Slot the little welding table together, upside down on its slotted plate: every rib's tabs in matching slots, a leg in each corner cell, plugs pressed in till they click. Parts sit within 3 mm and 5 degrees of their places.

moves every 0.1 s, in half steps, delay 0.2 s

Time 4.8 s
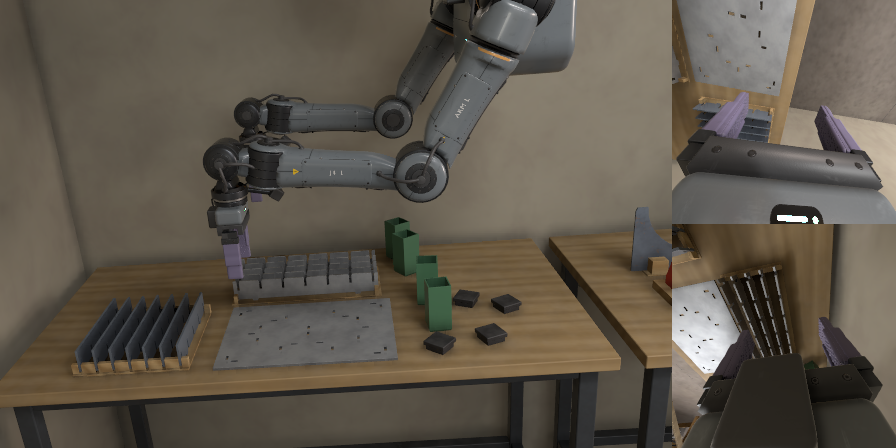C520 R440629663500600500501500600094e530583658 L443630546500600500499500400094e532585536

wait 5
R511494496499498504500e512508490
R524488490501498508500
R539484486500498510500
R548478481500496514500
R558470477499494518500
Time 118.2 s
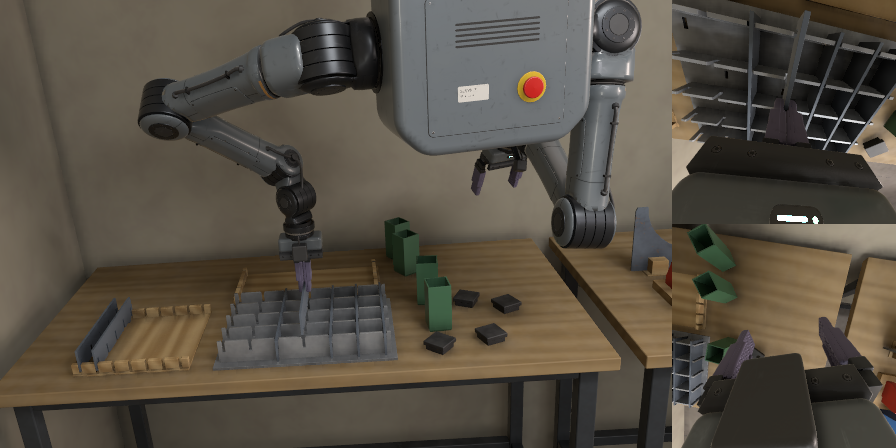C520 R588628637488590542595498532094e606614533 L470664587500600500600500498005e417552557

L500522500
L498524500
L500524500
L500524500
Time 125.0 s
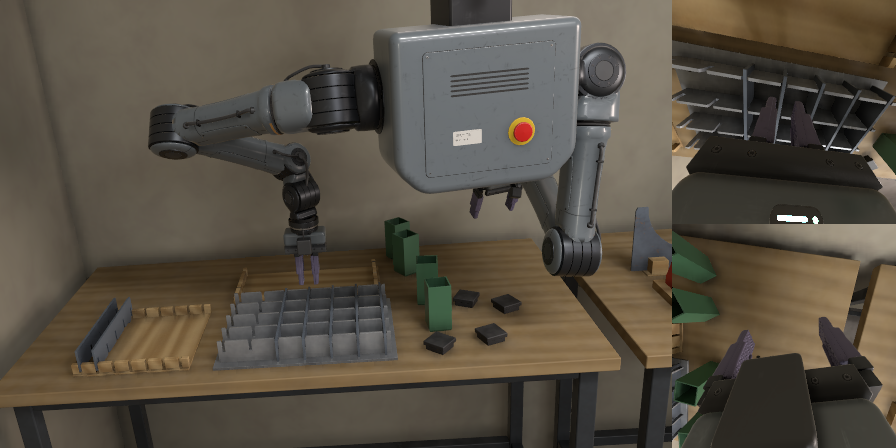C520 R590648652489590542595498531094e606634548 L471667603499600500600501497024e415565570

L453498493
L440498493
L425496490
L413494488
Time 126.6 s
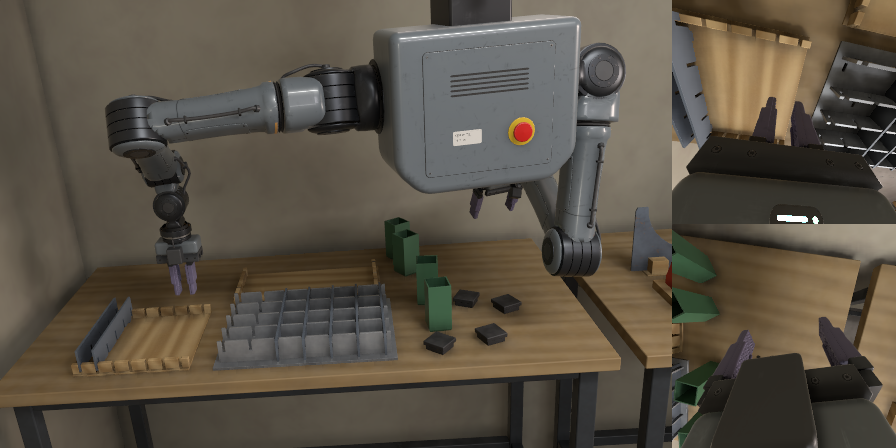C520 R590648652489590542595498531094e606634548 L398663592500600500600500498024e409554531

L436502492
L453510493
L474516496
L492516499
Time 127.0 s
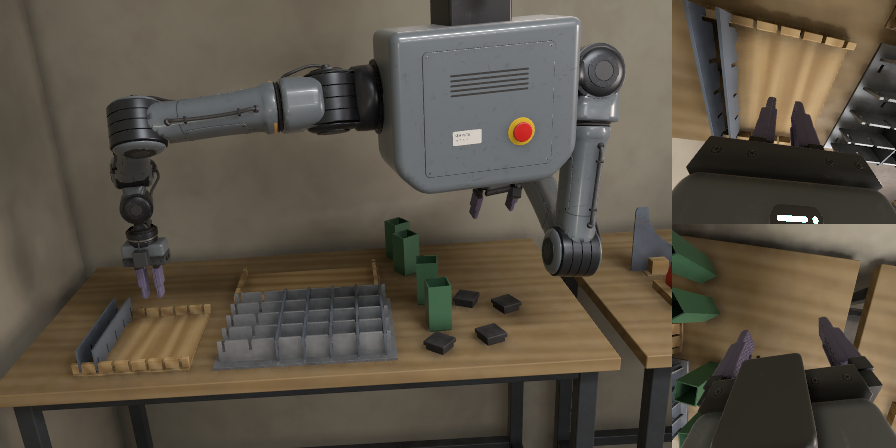C520 R590648652489590542595498531094e606634548 L381663589500600500600500499024e409554533

L500510500
L500506500
hold
L500500500
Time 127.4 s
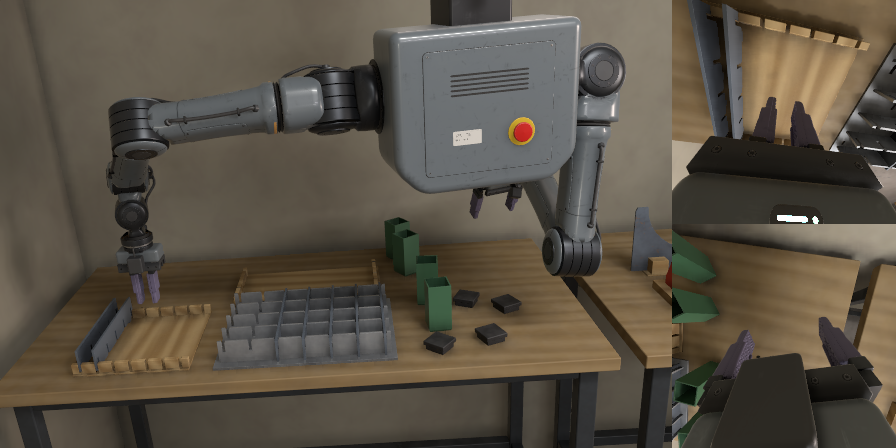C520 R590648652489590542595498531094e606634548 L379666589500600500600500499024e409555535

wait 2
L488500500
L476500500
L464500500
L453502501
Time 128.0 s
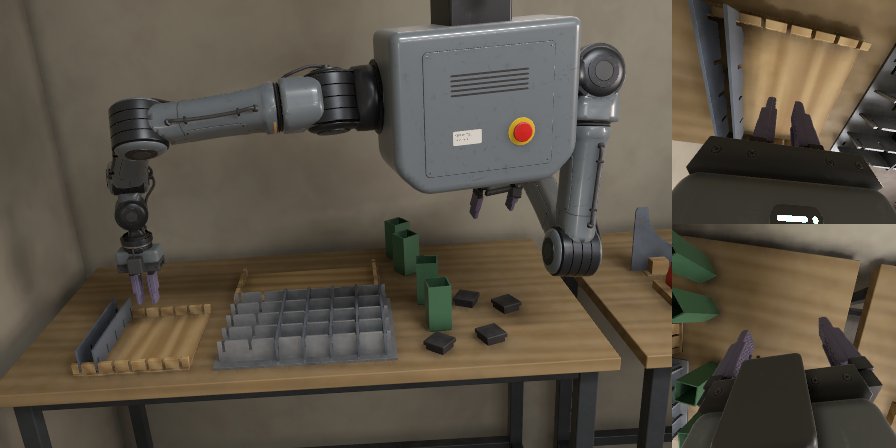C520 R590648652489590542595498531094e606634548 L378666589500600500600500499024e409556535

L441504503
L433506502
L441522501
L460540500
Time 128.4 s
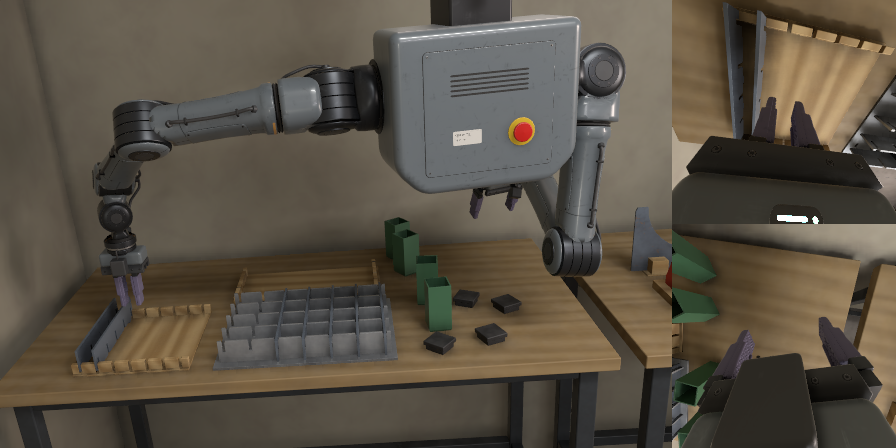C520 R590648652489590542595498531094e606634548 L368666589500600500600500499024e409558541

L482546501
L494542499
L498530500
L500518500
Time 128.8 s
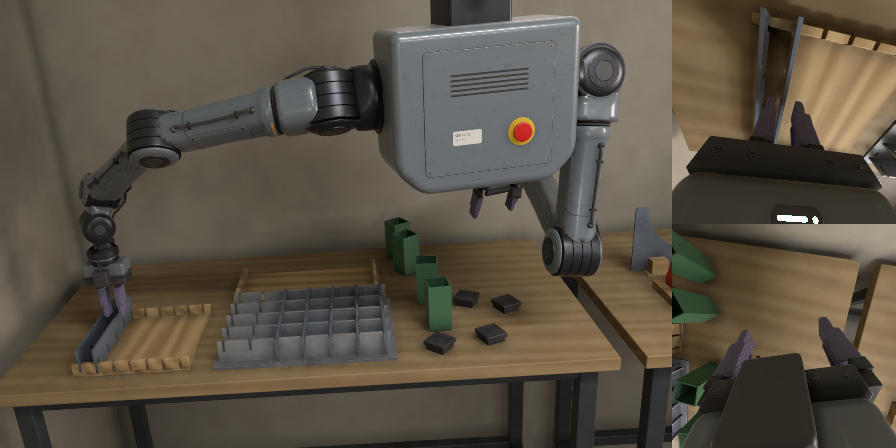C520 R590648652489590542595498531094e606634548 L359672589500600500600500499024e410564551

L500508500
L500504500
L500502500
hold
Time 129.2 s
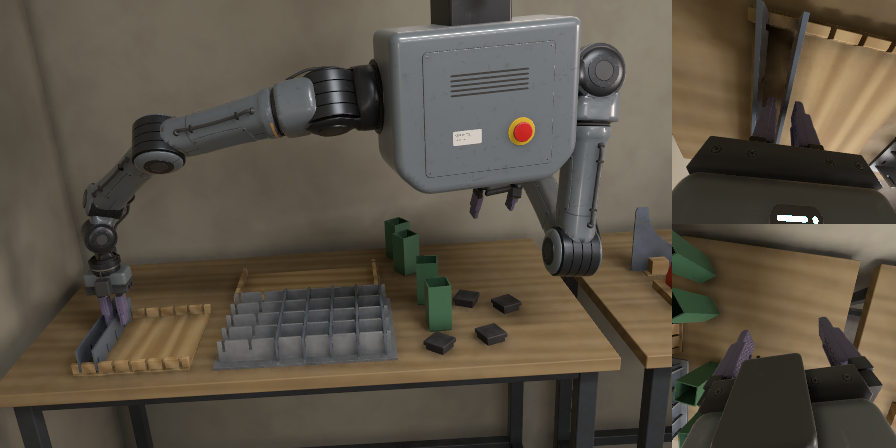C520 R590648652489590542595498531094e606634548 L359678589500600500600500499024e411567553

hold
L500500500500500500476
hold
hold
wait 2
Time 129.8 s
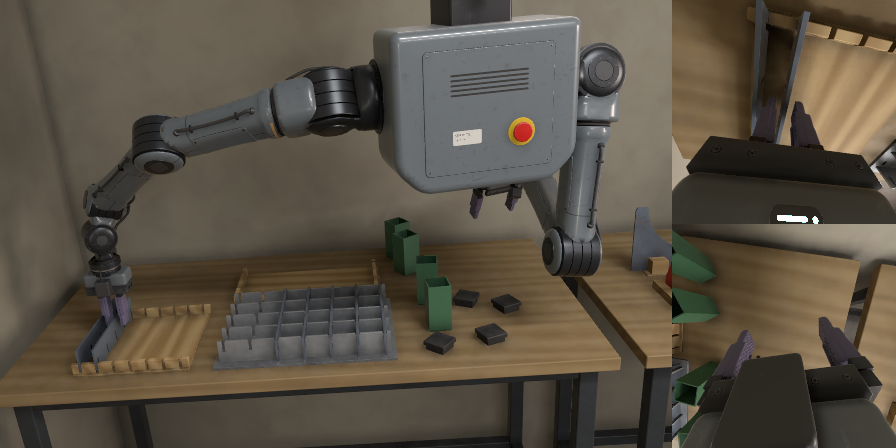C520 R590648652489590542595498531094e606634548 L359678589500600500600500499024e411567554

hold
hold
hold
L500486500
L500470500
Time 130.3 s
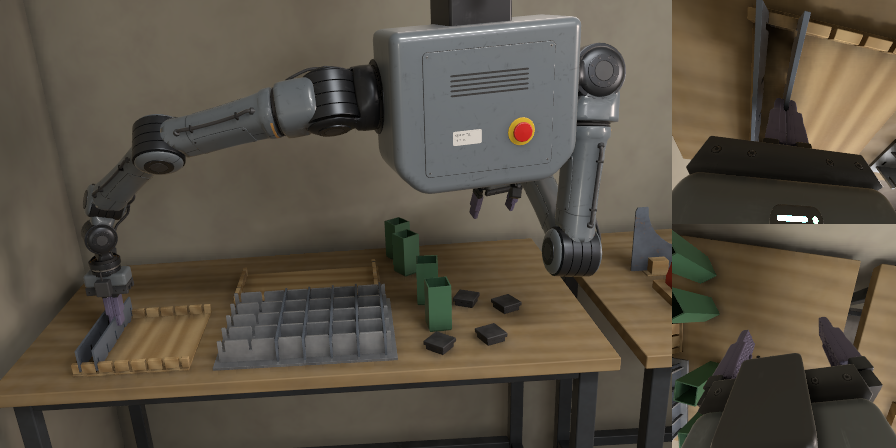C520 R590648652489590542595498531094e606634548 L359678589500600500600500499005e411567554

L502450500
L510440500
L537446498
L567456498
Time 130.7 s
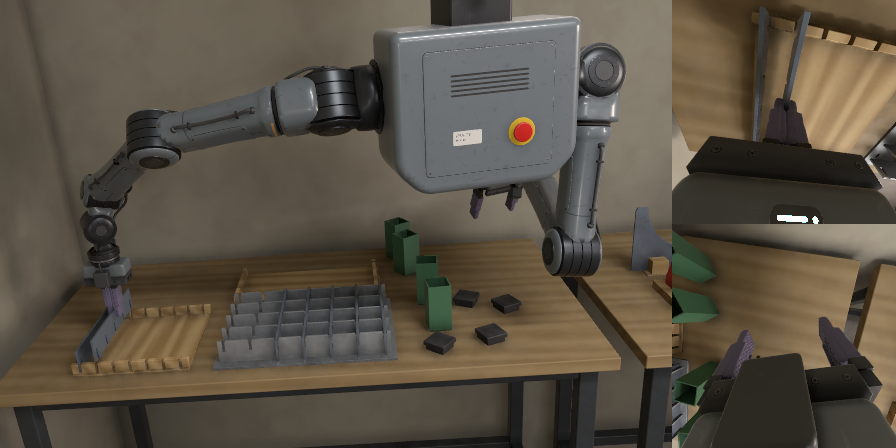C520 R590648652489590542595498531094e606634548 L359671589500600500600500499005e410564550

L591470498
L602482498
L606488498
L604488498
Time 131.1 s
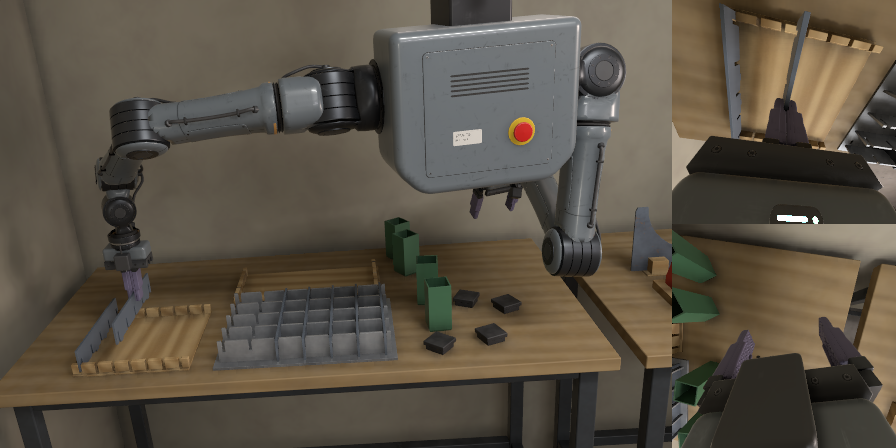C520 R590648652489590542595498531094e606634548 L375663588499600500600501499005e409556536

L604488496
L604488496
L604488498500502498500
L602488498
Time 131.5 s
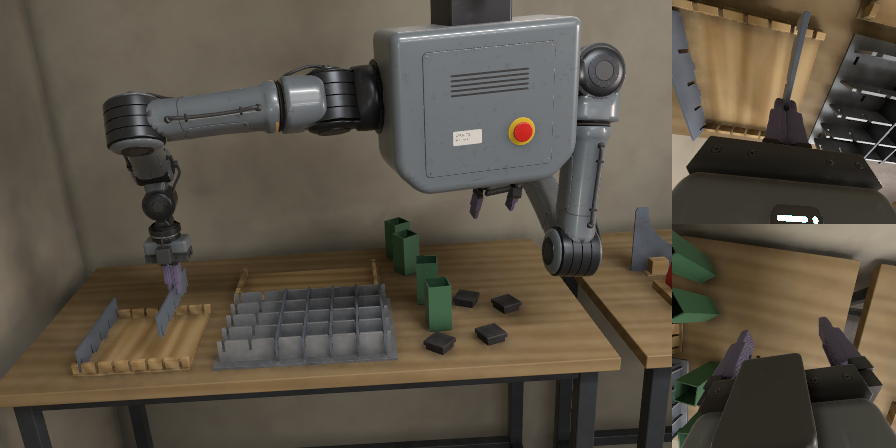C520 R590648652489590542595498531094e606634548 L399661588499600500600501499005e410552527

L594490497
L582496497
L559508499
L538518500
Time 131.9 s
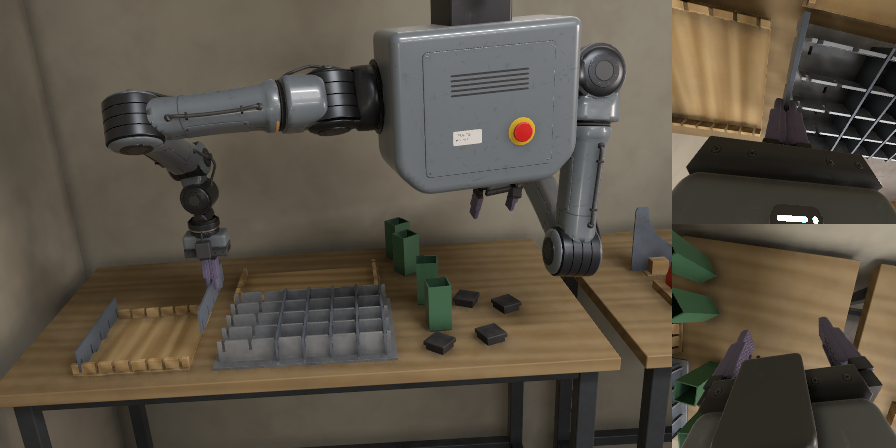C520 R590648652489590542595498531094e606634548 L420659588500600501600500499005e410551525

L520520499
L506516499
L498508500
L498502502
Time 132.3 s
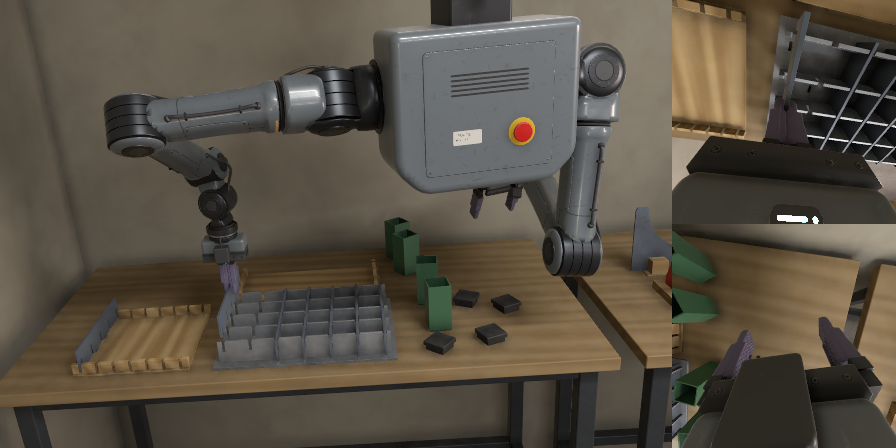C520 R590648652489590542595498531094e606634548 L428663588500600501600500498005e410553528

hold
hold
L498498500498500502500
hold
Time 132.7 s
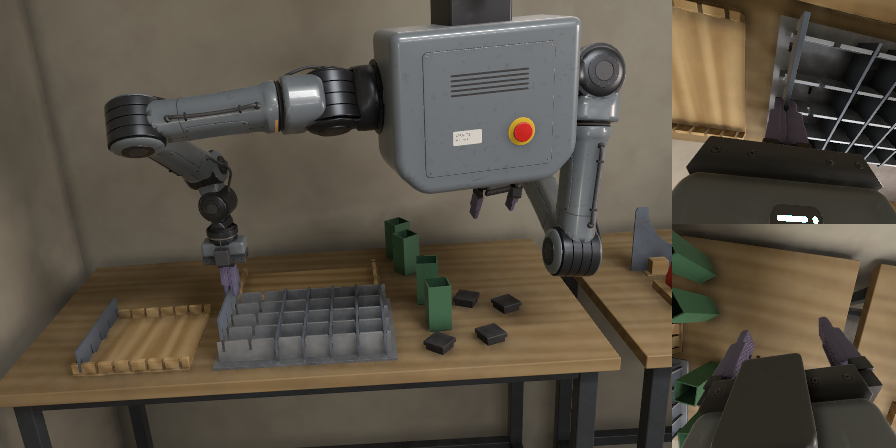C520 R590648652489590542595498531094e606634548 L428664588500600501600500498005e409553529

L500496500
hold
L498504500
L498512500
L498518500
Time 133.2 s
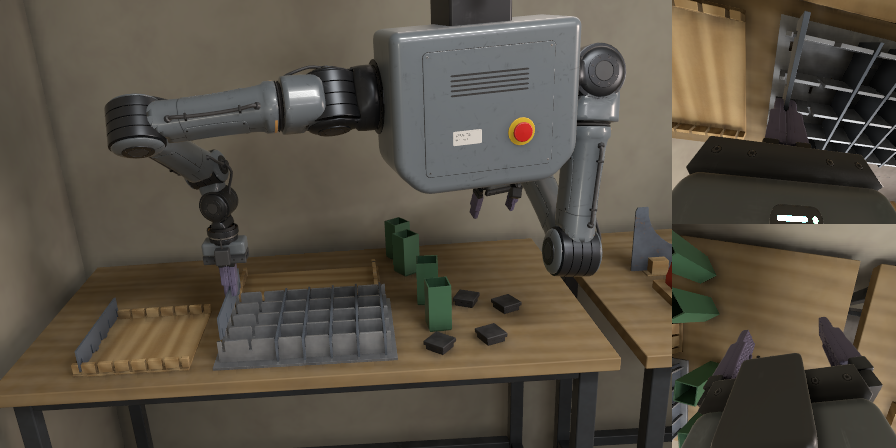C520 R590648652489590542595498531094e606634548 L428664588499600500600501498005e409553529

L498520498
L500522500
L500524500
L500526500
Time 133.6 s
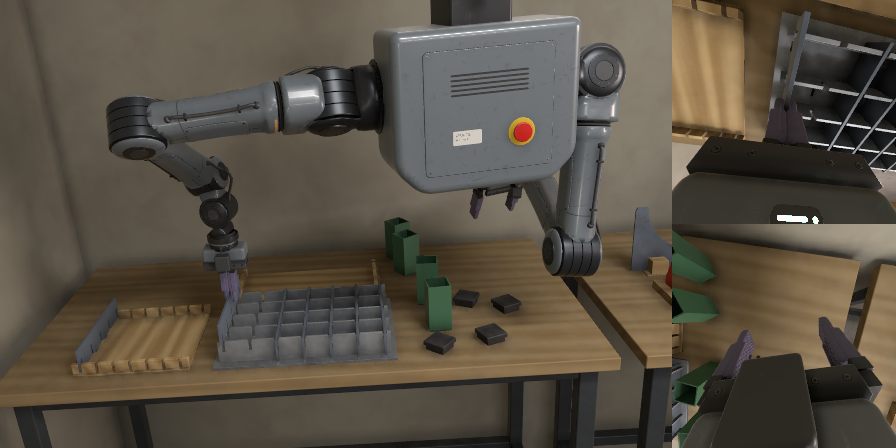C520 R590648652489590542595498531094e606634548 L427668588500600500600500498005e409555531

L500524500
L500520500
L498516500
L498514500
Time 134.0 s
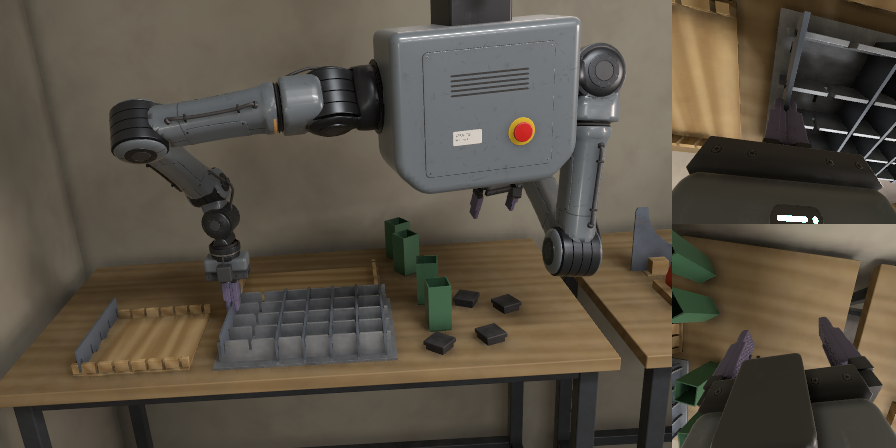C520 R590648652489590542595498531094e606634548 L427674588499600500600501498005e409557534

L500510500
L500508500
L500508500
L498504500
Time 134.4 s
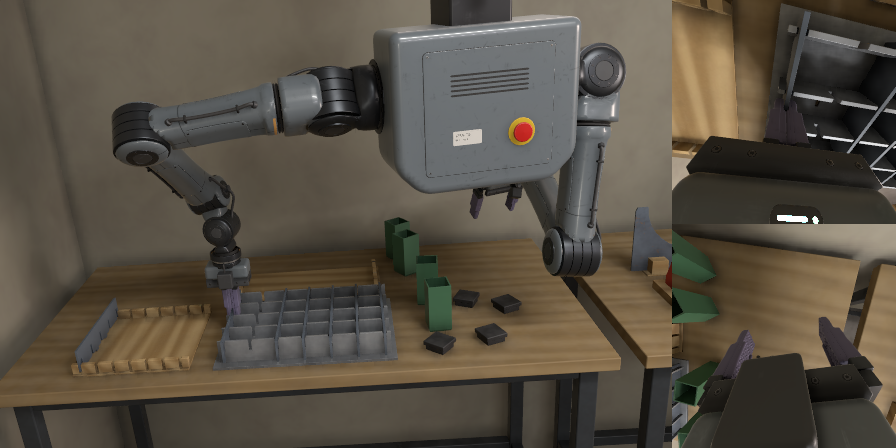C520 R590648652489590542595498531094e606634548 L427678588499600500600501498005e409558536

hold
hold
L500498500
hold
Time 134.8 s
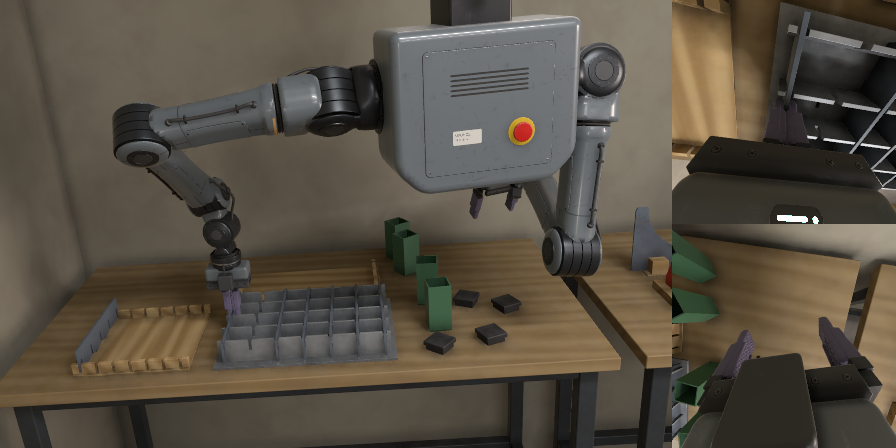C520 R590648652489590542595498531094e606634548 L427679588500600500600500498005e409559537

hold
hold
L500500500500500500519
hold
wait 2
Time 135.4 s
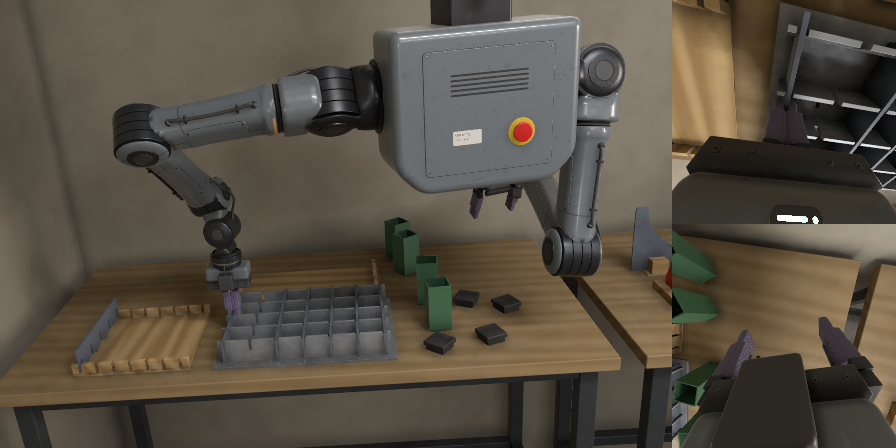C520 R590648652489590542595498531094e606634548 L427679588499600500600501498005e409559537

hold
hold
L500496500
L500486500
L498472500
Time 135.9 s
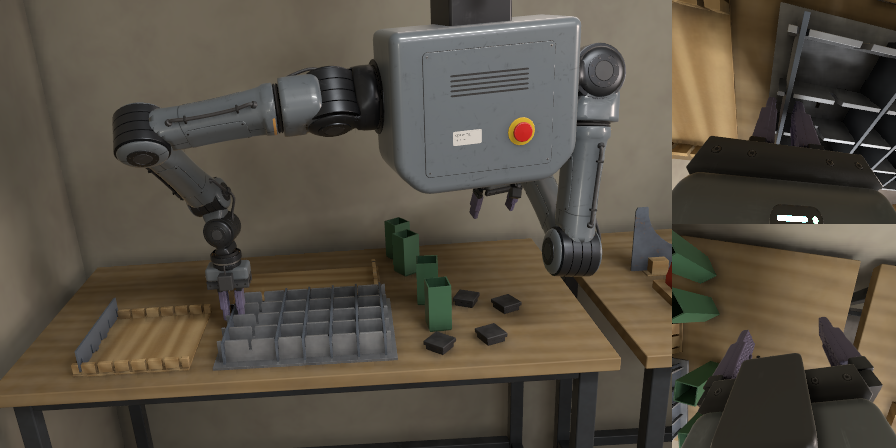C520 R590648652489590542595498531094e606634548 L427679588499600500600501498024e409559537

L496456499
L486450500
L459452502
L433462502
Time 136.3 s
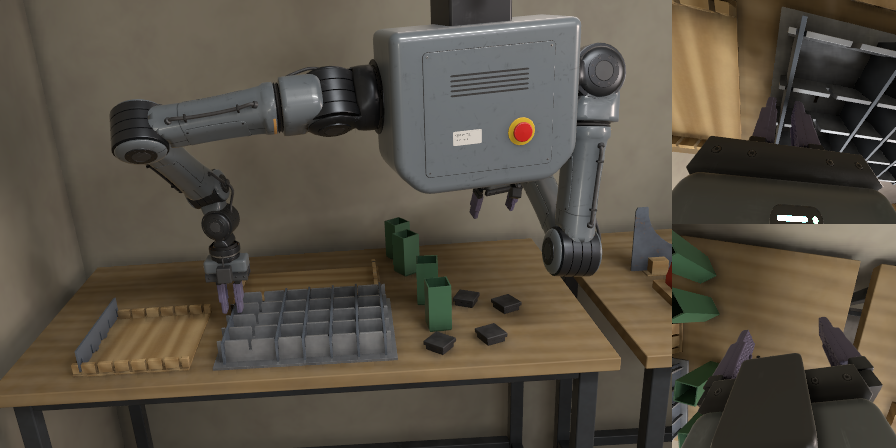C520 R590648652489590542595498531094e606634548 L427673588499600500600501498024e409556534

L413478502
L404490503
L402494503
L400494502500498500500
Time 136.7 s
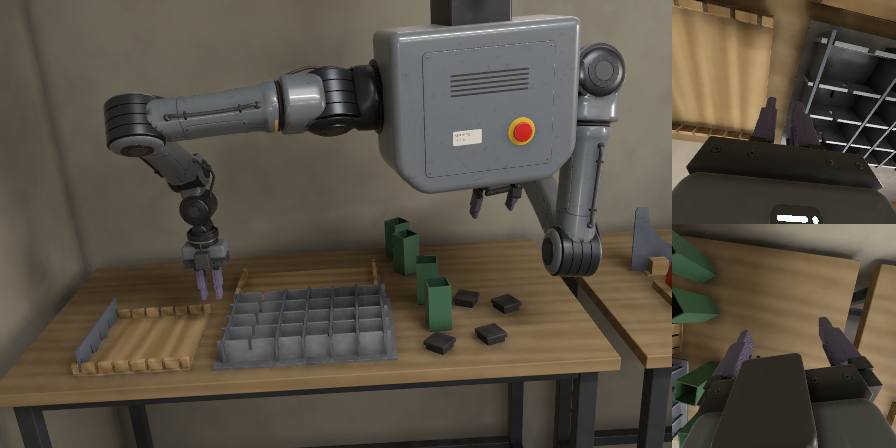C520 R590648652489590542595498531094e606634548 L414665588499600500600501498024e410552528

L400492502
L400492502
L402494503
L407494501
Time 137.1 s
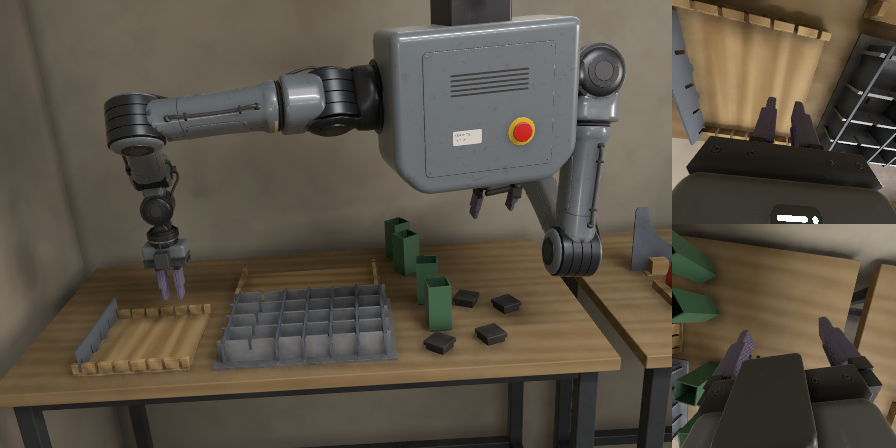C520 R590648652489590542595498531094e606634548 L392663588500600500600500499024e409553530

L417494501
L431498503
L445506501
L463512502
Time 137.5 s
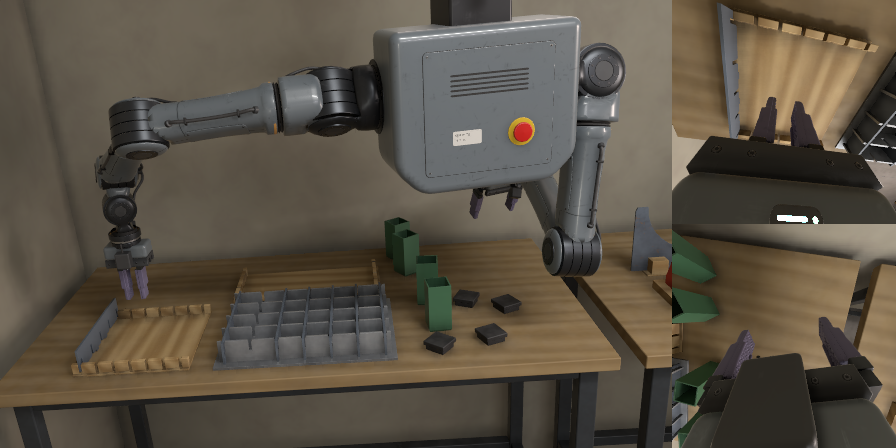C520 R590648652489590542595498531094e606634548 L371662588500600500600500499024e409556536

L484516499
L496514499
L498508500
L500504502
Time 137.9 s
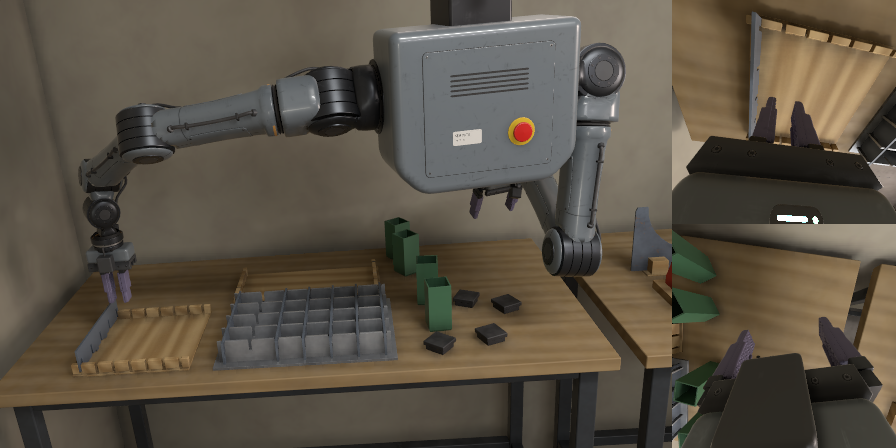C520 R590648652489590542595498531094e606634548 L363664589500600500600500499024e409560543

hold
hold
hold
hold
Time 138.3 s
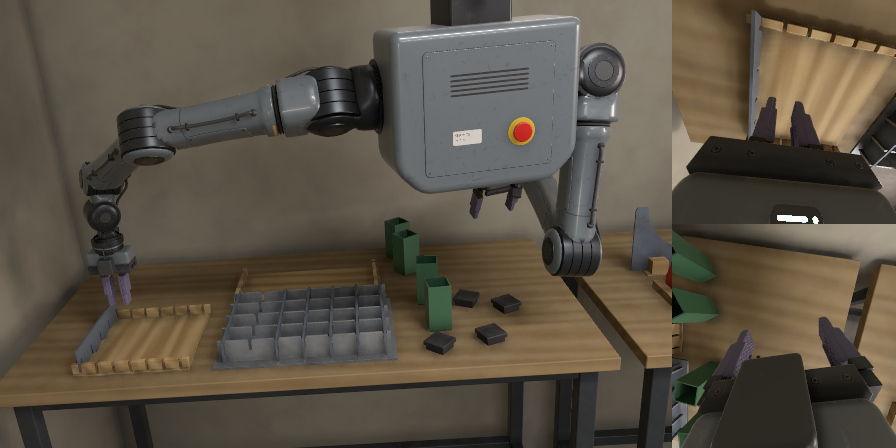C520 R590648652489590542595498531094e606634548 L363665589500600500600500499024e409560543

L488500500
L474502500
L461504502
L453508501e507522556
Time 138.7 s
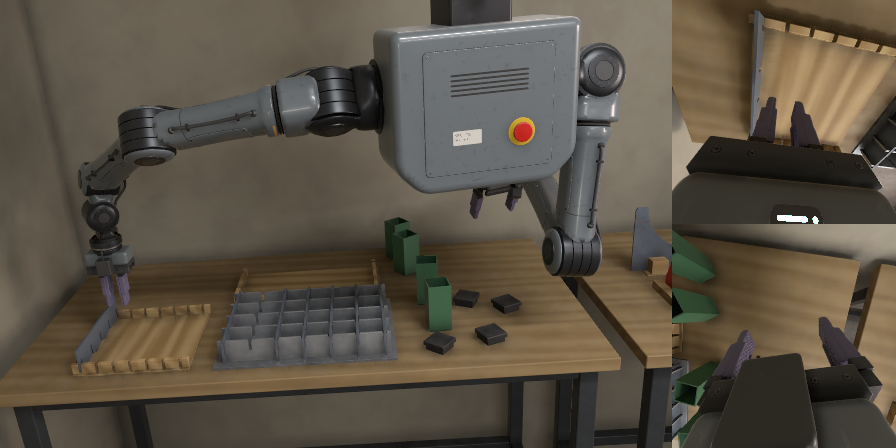C520 R590648652489590542595498531094e606634548 L361666589500600500600500499024e409561544

L455524501e515536573
L463540502e526552581
L480548501e528550565
L492542501
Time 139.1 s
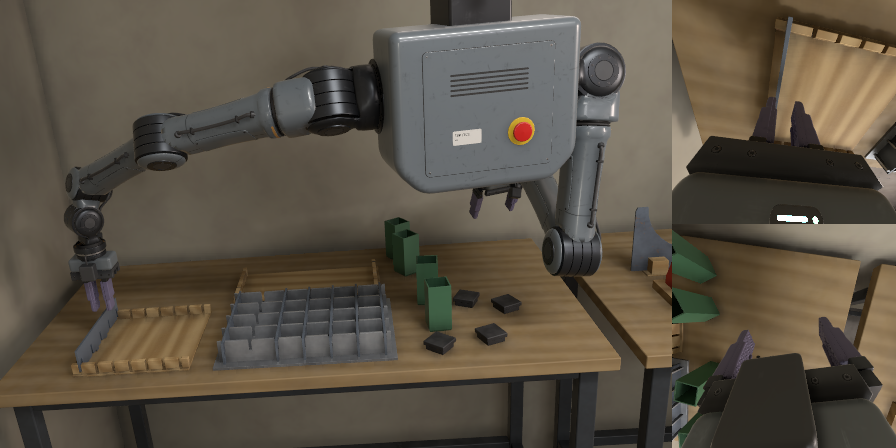C520 R590648652489590542595498531094e606634548 L351669589500600500600500499024e411567556

L496530499
L498520500
L500512500
hold
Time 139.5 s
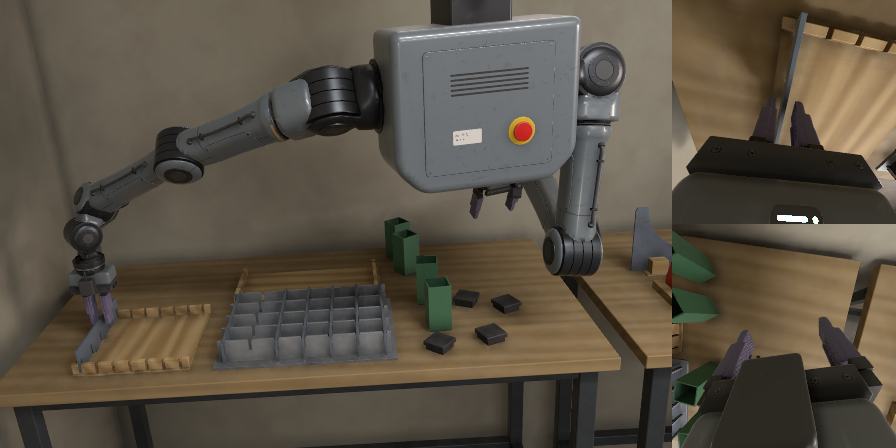C520 R590648652489590542595498531094e607634548 L350677589500600500600500499024e417576567

L498502500
hold
hold
hold
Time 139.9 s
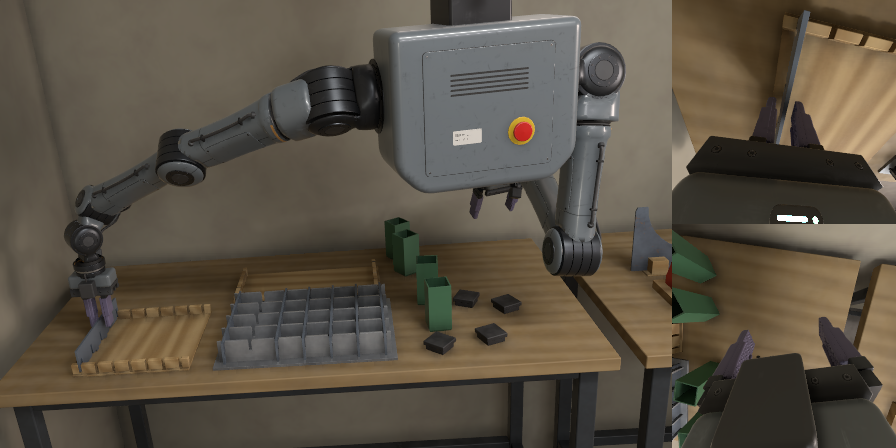C520 R590648652489590542595498531094e606634548 L349678589500600500600500499024e417578568

L500500500500500500476
hold
hold
hold
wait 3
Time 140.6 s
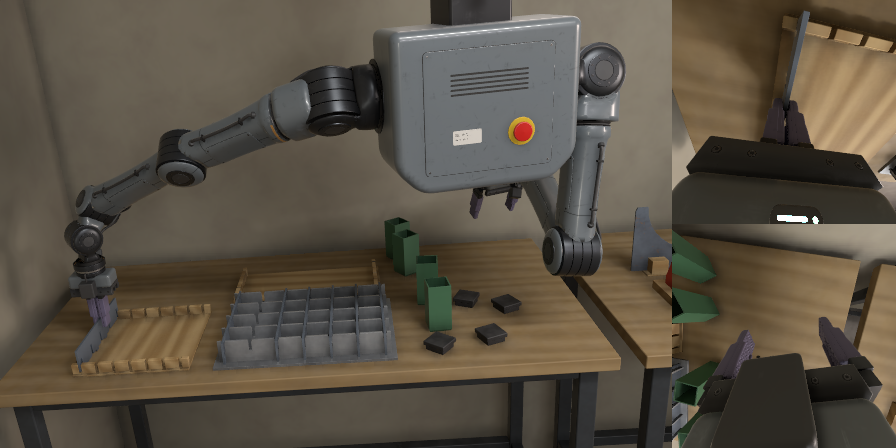C520 R590648652489590542595498531094e606634548 L350678589500600500600500499005e418578568

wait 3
L500486500
L502470500
L502450498498500500500
L511440498
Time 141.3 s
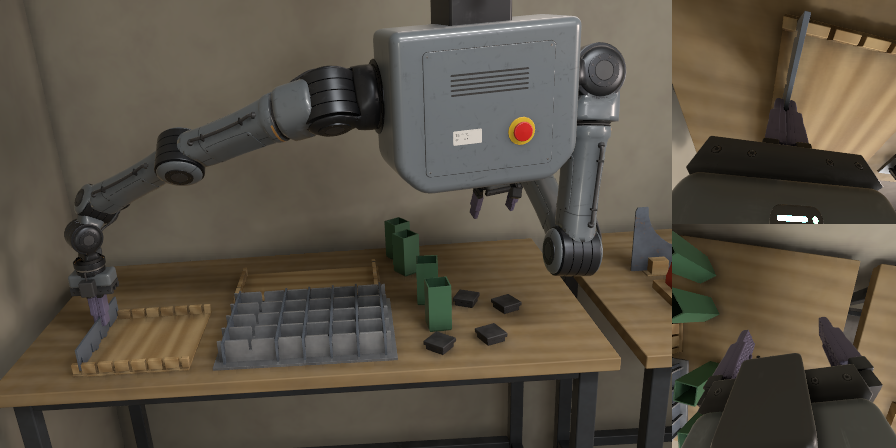C520 R590648652489590542595498531094e606634548 L350677589499600500600501499005e417577567

L533450497
L553460498
L571470499
L591480500
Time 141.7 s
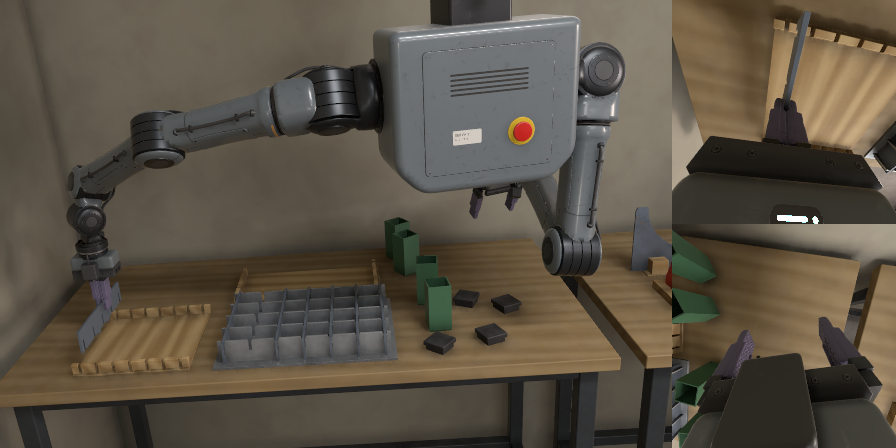C520 R590648652488590542595498531094e606634548 L355667589499600499600501499005e411565554

L604488498
L606490496
L606490498
L606490498
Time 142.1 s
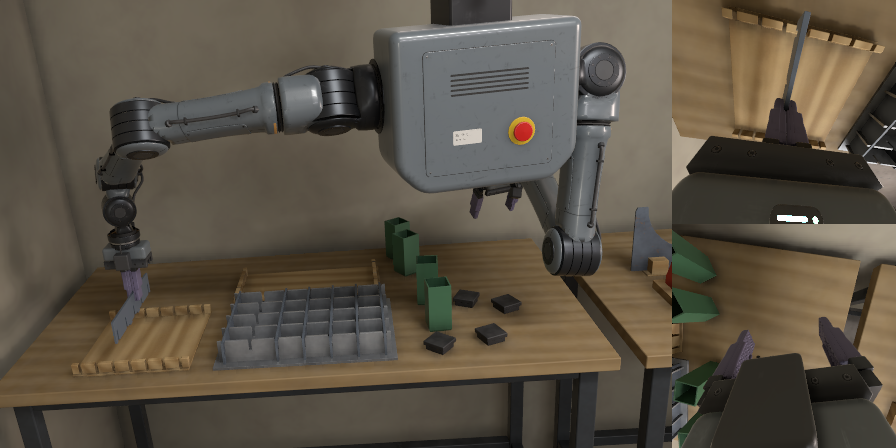C520 R590648652489590542595498531094e606634548 L372663588499600499600501499005e409556536

L606490496500502498500
L606490496
L604492496
L604490498
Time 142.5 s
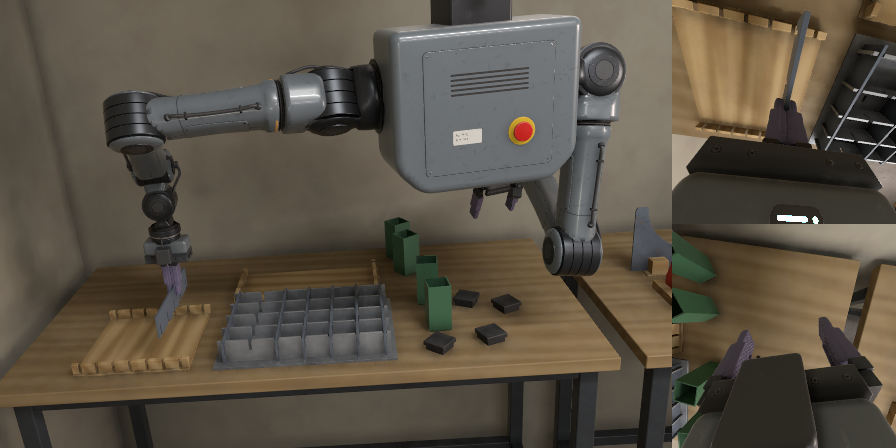C520 R590648652489590542595498531094e606634548 L398661588499600500600501499005e410551528

L606490498
L604490498
L598492497
L590494496
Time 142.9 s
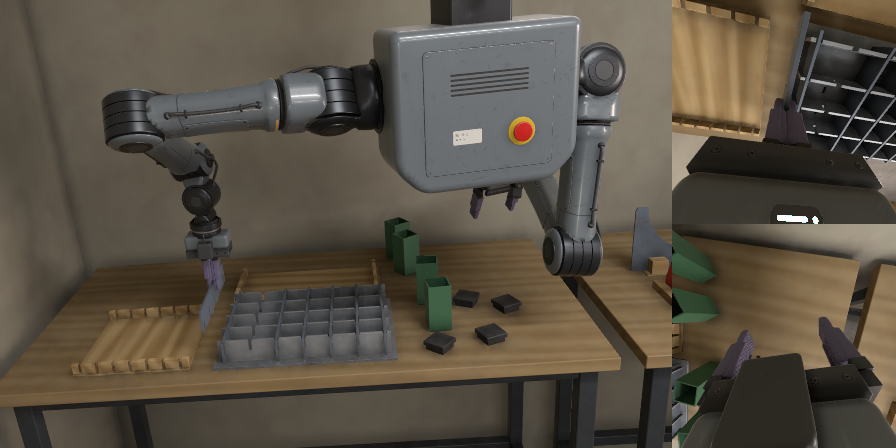C520 R590648652489590542595498531094e606634548 L422659588499600500600501499005e410550526

L571502497
L549514500
L526520500
L510518500
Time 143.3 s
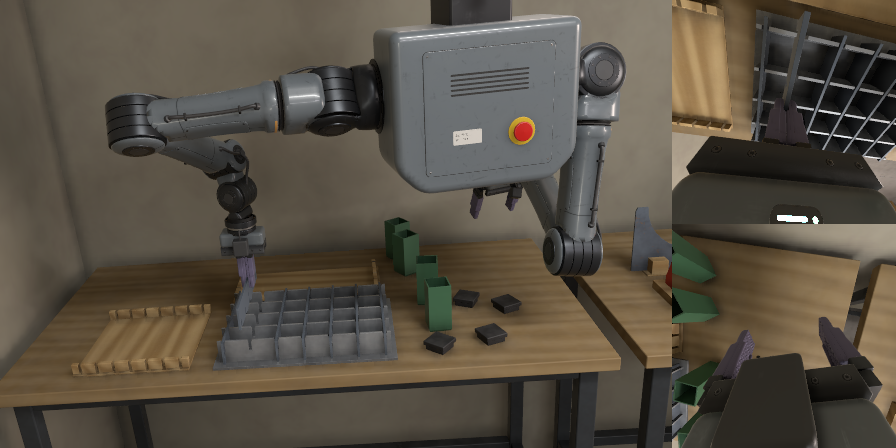C520 R590648652489590542595498531094e607634548 L440660587499600500600501499005e409553531

L500512500
L498506500
hold
hold
